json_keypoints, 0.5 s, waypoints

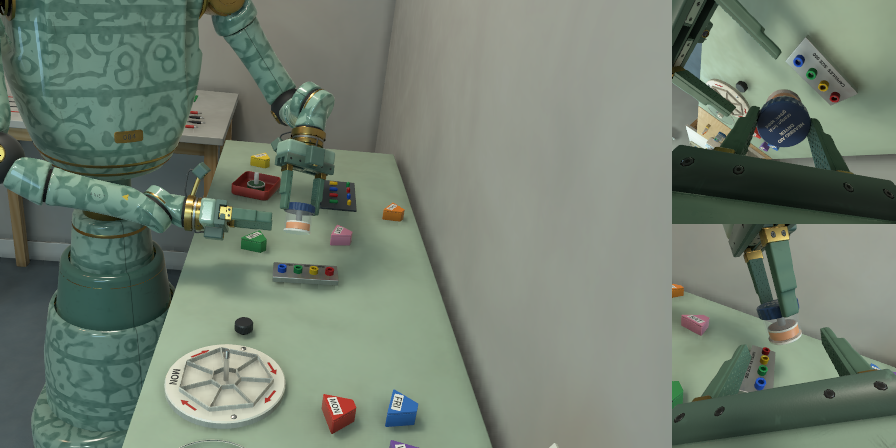R 443 162 123, 55 83 -3, 69 -44 57, 85. L 458 227 150, 46 -35 -82, 14 94 -32, 58. Base. Camera 1428 -431 688, -71 55 -44, 57 82 11
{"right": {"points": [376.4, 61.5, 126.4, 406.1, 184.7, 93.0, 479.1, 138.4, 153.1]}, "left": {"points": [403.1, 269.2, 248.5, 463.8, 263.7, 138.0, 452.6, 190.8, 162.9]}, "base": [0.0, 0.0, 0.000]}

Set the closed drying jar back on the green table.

{"right": {"points": [373.9, 59.1, 125.5, 403.4, 182.4, 92.4, 476.4, 136.0, 152.6]}, "left": {"points": [418.1, 298.7, 253.0, 461.4, 295.3, 136.0, 473.1, 233.0, 162.2]}, "base": [-0.1, 0.0, 0.000]}
